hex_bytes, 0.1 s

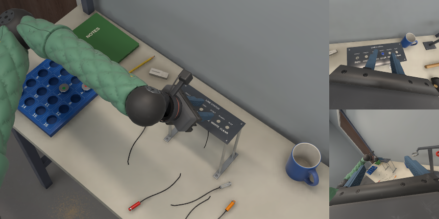R 324 793 90, -14 7 99, 95 29 12, 110. L 99 1029 635, 67 65 36, 48 0 -88, 36. Camera 1278, 0 85 52, 100 0 0

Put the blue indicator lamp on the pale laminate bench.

80080480880180080000080A7F88348018007FFB60
